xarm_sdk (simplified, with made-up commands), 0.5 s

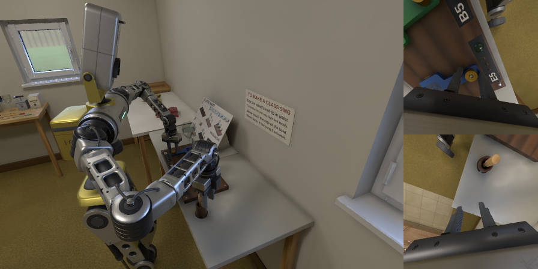R 401 -260 182, 0 0 -100, 65 76 0, 37. L 277 320 52, 0 0 -100, -88 47 0, 36. Base. Camera 324 -833 746, 10 88 -46, 99 -14 -5
right.set_servo_cartesian([400.6, -259.9, 182.1, 179.9, -0.2, 139.3])
right.set_gripper_position(285)
left.set_servo_cartesian([276.9, 319.9, 51.7, 179.9, 0.0, -117.9])
left.set_gripper_position(277)
base.move(0.0, 0.0, 0.0)

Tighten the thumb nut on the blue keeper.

right.set_servo_cartesian([400.6, -259.8, 182.1, 179.9, -0.2, 139.3])
left.set_servo_cartesian([277.0, 320.3, 51.6, 180.1, 0.0, -69.9])
left.set_gripper_position(115)
